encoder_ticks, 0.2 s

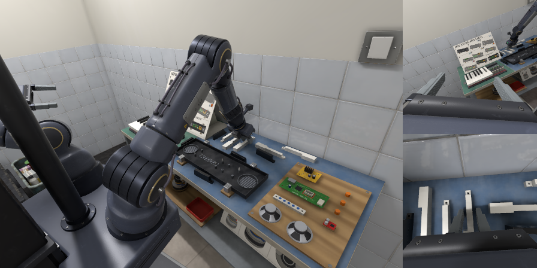R joints -5 54 -11 87 -63 19 -113, 635 -229 12, 48 -13 -87, -25 -97 1, 27. L joints -21 -53 -74 105 17 71 59, 217 486 297, 87 -44 -22, -49 -78 -38, 110. Torso joints 529. Base. Camera -137 -533 546, 70 51 -51, 54 -84 -10
1988,2662,1926,3043,1331,2260,766,27,1804,1447,1204,3243,2238,2857,2720,110,529,0,0,2048

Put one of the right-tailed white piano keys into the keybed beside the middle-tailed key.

1984,2664,1921,3043,1329,2255,773,0,1804,1447,1204,3243,2238,2857,2720,110,529,0,0,2048
